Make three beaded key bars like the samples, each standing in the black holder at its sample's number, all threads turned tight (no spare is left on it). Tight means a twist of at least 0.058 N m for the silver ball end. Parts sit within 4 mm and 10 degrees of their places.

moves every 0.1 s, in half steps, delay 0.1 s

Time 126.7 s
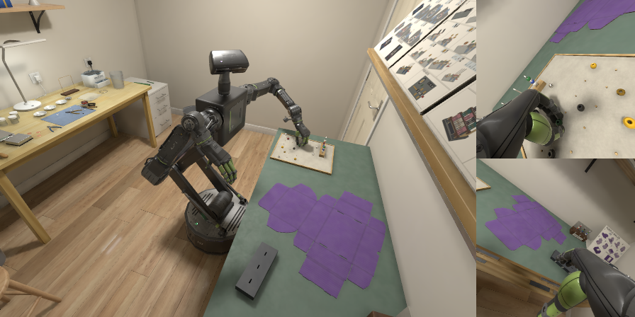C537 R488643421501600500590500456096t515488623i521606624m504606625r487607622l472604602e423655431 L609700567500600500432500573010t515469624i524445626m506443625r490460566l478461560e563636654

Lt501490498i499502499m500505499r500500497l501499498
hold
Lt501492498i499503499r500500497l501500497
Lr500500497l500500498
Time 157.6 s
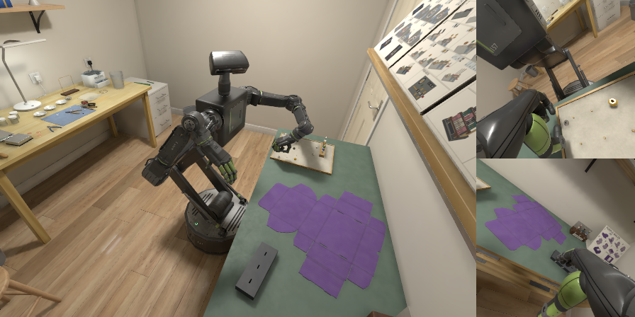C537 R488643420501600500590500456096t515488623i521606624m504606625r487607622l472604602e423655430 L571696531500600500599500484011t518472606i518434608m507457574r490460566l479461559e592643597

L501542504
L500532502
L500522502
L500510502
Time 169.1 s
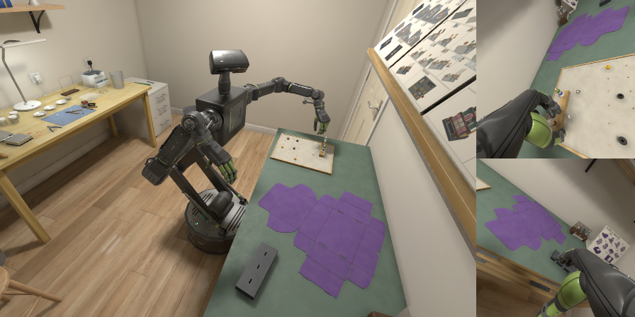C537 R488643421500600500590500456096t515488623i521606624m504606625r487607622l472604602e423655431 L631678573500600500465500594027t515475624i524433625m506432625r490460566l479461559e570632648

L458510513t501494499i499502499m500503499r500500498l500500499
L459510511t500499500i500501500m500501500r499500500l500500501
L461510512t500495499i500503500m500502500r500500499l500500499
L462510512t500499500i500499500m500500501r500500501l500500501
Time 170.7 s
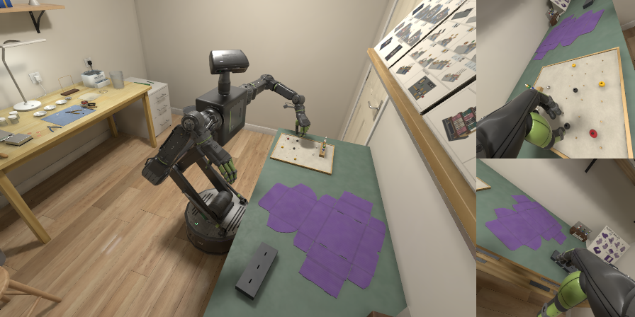C537 R488643421501600500590500456096t515488623i521606624m504606625r487607622l472604602e423655431 L608689580500600499465500594023t515472624i524434625m506434626r490460566l479461560e553633661

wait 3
L502500498
hold
L502500500
hold
hold
L502518500
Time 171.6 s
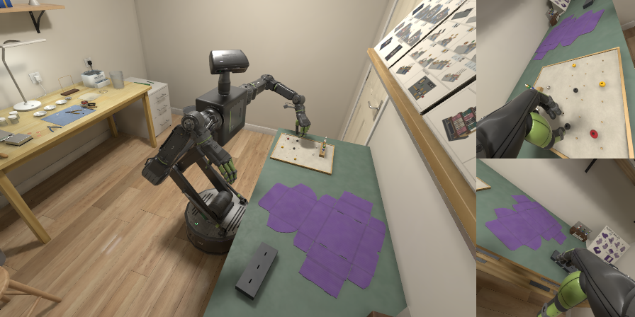C537 R488643421501600500590500456096t515488623i521606624m504606625r487607622l472604602e423655431 L608689580500600499465500594023t515472624i524434625m506434626r490460566l479461560e554633661

L502536502
L502544502
L502538500
L502530500
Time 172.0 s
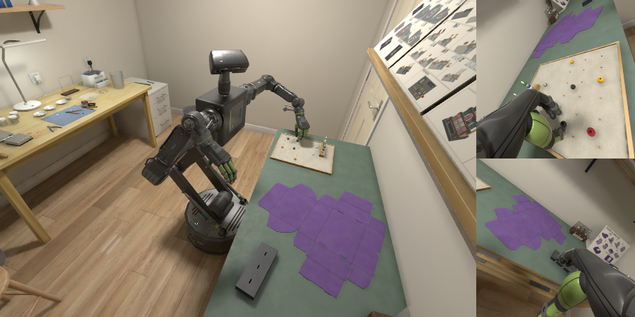C537 R488643421501600500590500456096t515488623i521606624m504606625r487607622l472604602e423655431 L608698581500600500465500594023t515472624i524434625m506434626r490460566l479461560e554634660

L502520500
L500510500
hold
hold
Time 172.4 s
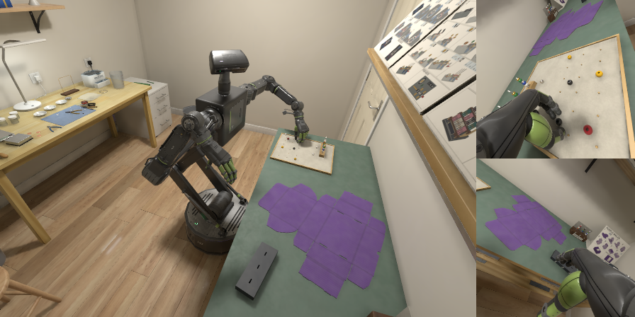C537 R488643421501600500590500456096t515488623i521606624m504606625r487607622l472604602e423655431 L608700581500600500465500594023t515472624i524434625m506434625r490460566l479461560e555634660

Lt500500501
Lt500496501i500504500m500505500
hold
Lt500494500i500504500m500506500
Lt500493499i500504500m500505500
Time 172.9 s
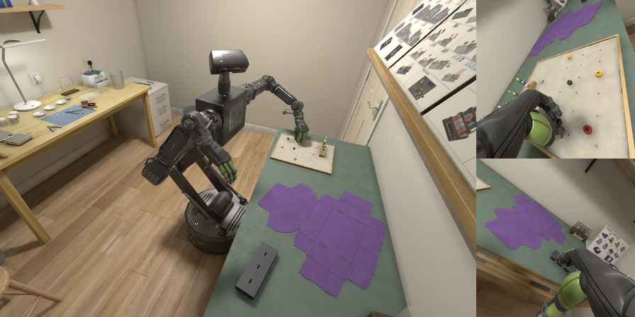C537 R488643421501600500590500456096t515488623i521606624m504606625r487607622l472604602e423655431 L608700581500600500465500594016t515469625i524438625m506439626r490460566l479461560e555634660

Lt500493499i500504500m500506500
Lt500493499i500505500m500506499
Lt500499499i500505500m500500499
Lt500497499i500502500m500502499
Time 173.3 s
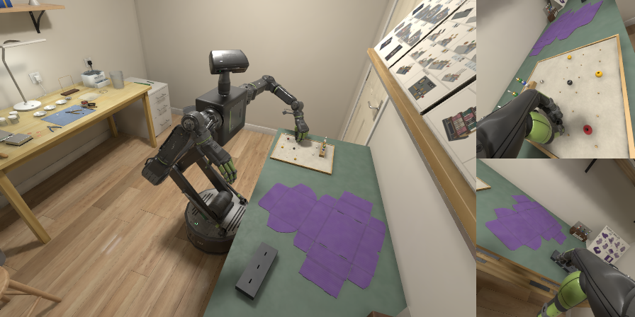C537 R488643421501600500590500456096t515488623i521606624m504606625r487607622l472604602e423655431 L608700581500600500465500594009t515467625i524443626m506442626r490460566l479461560e555634660

Lt501493498i499501499m500504498r500500499l500500499
Lt501489497i499502498m500506498r500500497l500500497
Ll501500497
Lr500500497
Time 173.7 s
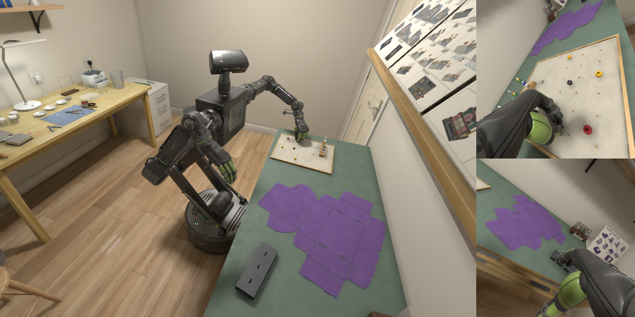C537 R488643421501600500590500456096t515488623i521606624m504606625r487607622l472604602e423655431 L608700581500600500465500594008t515466624i524442625m507443626r490460563l479461557e555634660

Lr500500497l501499498
hold
Lm499505498r500500497l500500498
Ll500500498
hold
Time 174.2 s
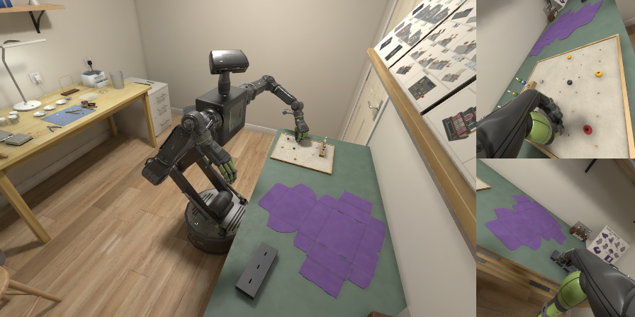C537 R488643421501600500590500456096t515488623i521606624m504606625r487607622l472604602e423655431 L608700581500600500465500594008t515465624i524442625m506443626r490460559l479460554e555634660

L500492498t500491498r500499498l500499498
L502478498
L510460494500498500500
L521450486500496500500r499499499
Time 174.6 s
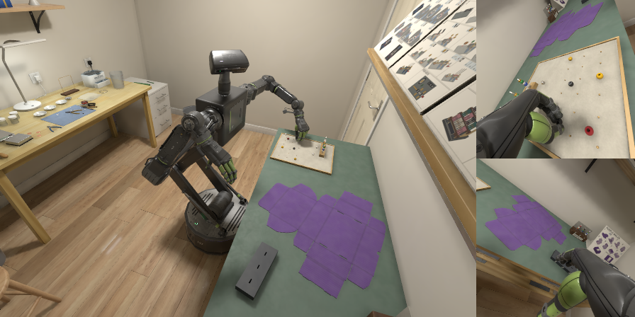C537 R488643421501600500590500456096t515488623i521606624m504606625r487607622l472604602e423655431 L609695580500600500464500593007t515465625i524442625m506443626r490459558l479459552e555634660

L548448470500490500500
Re500498500 L574452453500484500500e560496458
L586454443500482500500
L589452442500482498500
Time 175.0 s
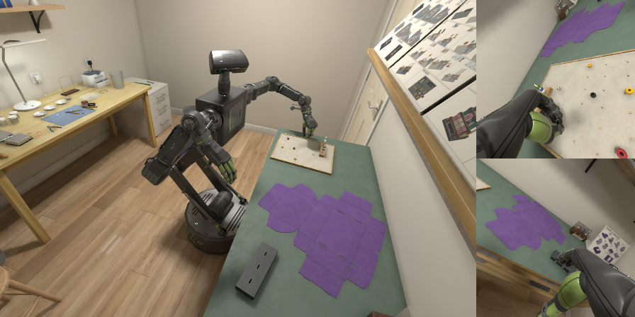C537 R488643421501600500590500456096t515488623i521606624m504606625r487607622l472604602e423655431 L622685571499600500456500590007t515465625i524442625m506443626r490458557l478459552e566633652

L587454441500482500500
L582454444500482500500
L572462452500484498500e547482437
L558476462500488498500
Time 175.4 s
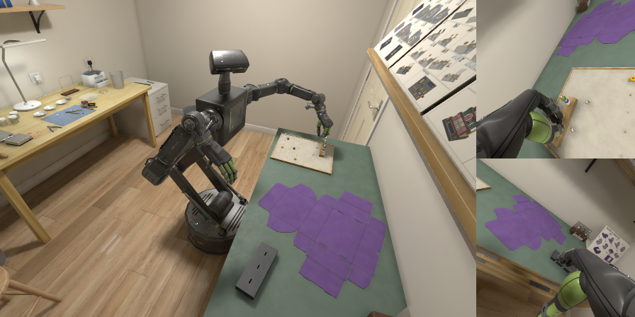C537 R489643420500600500590500456096t515488623i521606624m504606625r487607622l472604602e423655431 L641676559499600500444499583007t515465625i524442625m506443626r490458557l478459552e579631638

L533496479500492498500
L514510491
hold
hold
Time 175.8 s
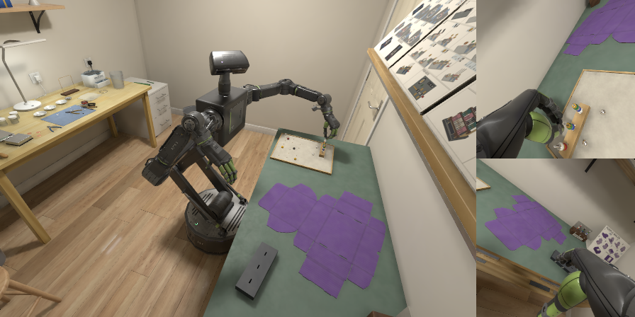C537 R489643421500600500590500456096t515488623i521606624m504606625r487607622l472604602e423655430 L645677556500600500442500581007t515465625i524442625m506443626r490458557l478459552e582630633

hold
L500500502
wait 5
L498498502
hold
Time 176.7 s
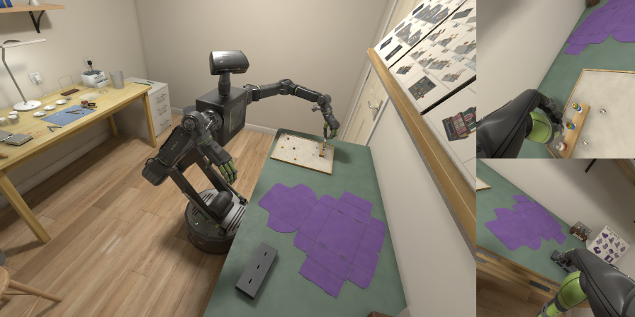C537 R489643420500600500590500456096t515488623i521606624m504606625r487607622l472604602e423655430 L645677556500600500442500581007t515465625i524442625m506443626r490458557l478459552e581630633

L498498502t499492497r500499500
hold
hold
L499508504
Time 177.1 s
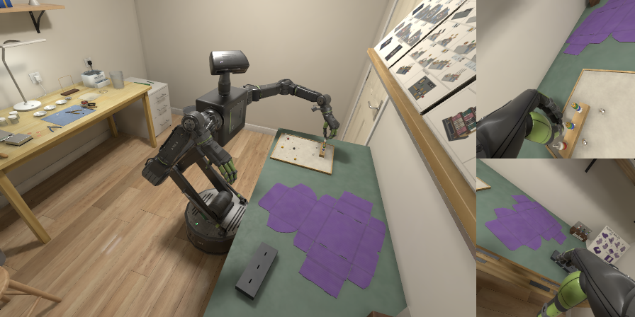C537 R489643420500600500590500456096t515488623i521606624m504606625r487607622l472604602e423655430 L644677557500600500442500581007t515465624i524442625m506443626r490458557l478459552e581630634

L499518506
L497520503
L498514502
L500508500
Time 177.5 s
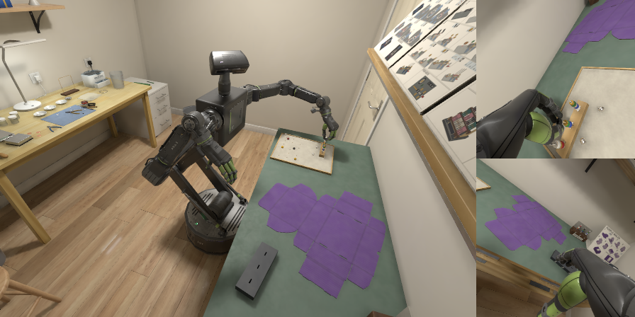C537 R488643421501600500590500456096t515488623i521606624m504606625r487607622l472604602e423655430 L644681557500600500442500581007t515465624i524442625m506443626r490458557l478459552e581632634

hold
hold
hold
L500496502
